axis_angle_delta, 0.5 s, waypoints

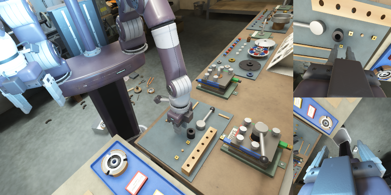R 330 -208 330, 0 0 -100, -34 -94 0, 94. L 449 177 57, -1 0 -100, 36 -93 -1, 29. Base. Camera 790 -48 613, -71 23 -67, 45 88 -16

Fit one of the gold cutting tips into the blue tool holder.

right position: 0.0 0.0 0.0
left position: 0.0 0.2 -3.6; rotation: -0.41 -0.53 -0.75 0.2
base: 0.0 0.0 0.0
